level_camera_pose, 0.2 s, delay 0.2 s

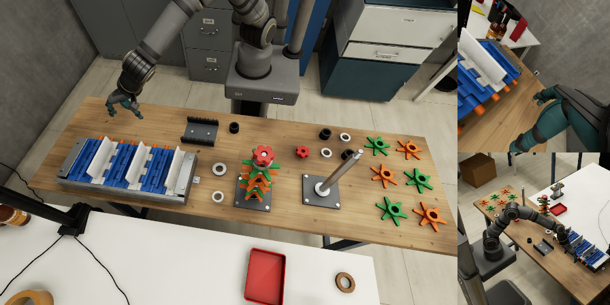R -332 555 469, 0 100 0, -99 0 15, 81, tips 13 -6 104, 19 89 104, 3 86 106. Base. Camera 652, 0 86 51, 100 0 0
R417639367500600500401500515081t500500500i500500500m500500500 B500500500

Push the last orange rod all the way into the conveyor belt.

R418634372500600500401500515080t500496499i499501500m500504500
